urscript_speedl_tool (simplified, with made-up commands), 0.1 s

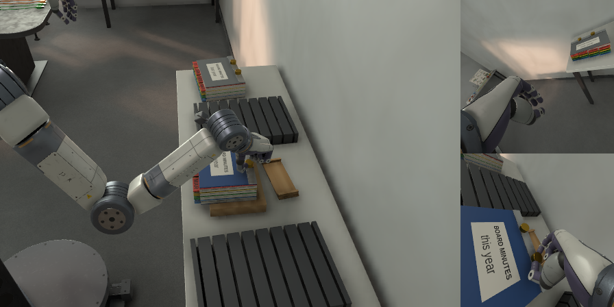R 57 719 781, 2 100 2, 66 -3 75, 9, tips 18 30 106, 18 63 108, 6 43 68, -9 40 60, -20 39 55. L -546 535 1319, 12 99 13, -67 17 -73, 10, tips 15 -35 124, 21 -59 126, 4 -60 125, -12 -60 121, -28 -62 109. Base. Camera 818, 0 65 76, 100 0 0

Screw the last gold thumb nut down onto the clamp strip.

right: speedl(in_tool([-0.007, -0.006, 0.005, 0.00, -0.07, 2.14]), a=5)
right: rq_move(255)
right: set_thumb([0.000, 0.000, 0.000])
right: set_index([0.000, 0.000, 0.000])
right: set_middle([0.000, 0.000, -0.014])
right: set_ring([0.000, 0.000, 0.000])
right: set_little([0.000, 0.000, 0.000])
left: speedl(in_tool([0.000, 0.000, 0.000, 0.00, 0.00, 0.00]), a=5)
left: rq_move(228)
left: set_thumb([0.000, 0.000, 0.000])
left: set_index([0.000, 0.000, 0.000])
left: set_middle([0.000, 0.000, 0.000])
left: set_ring([0.000, 0.000, 0.000])
left: set_little([0.000, 0.000, 0.000])
set_base([0.000, 0.000, 0.00])
